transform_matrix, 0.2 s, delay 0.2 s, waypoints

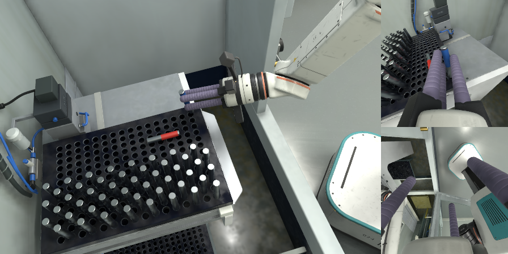R 430 63 291, 0 0 -100, 0 -100 0, 116. L 695 515 87, 85 49 -21, 50 -87 0, 22. Camera 413 882 660, 34 -44 -83, -86 -50 -9
right matrix: 1.000 0.001 -0.003 0.430 0.001 -1.000 -0.002 0.063 -0.003 0.002 -1.000 0.291; gripper: 0.116
left matrix: 0.183 0.497 0.848 0.695 0.102 -0.868 0.487 0.515 0.978 -0.003 -0.210 0.087; gripper: 0.022

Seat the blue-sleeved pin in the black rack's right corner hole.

right matrix: 1.000 0.001 -0.001 0.430 0.001 -1.000 -0.001 0.063 -0.001 0.001 -1.000 0.291
left matrix: 0.194 0.497 0.846 0.696 0.090 -0.867 0.489 0.516 0.977 -0.019 -0.213 0.082; gripper: 0.000
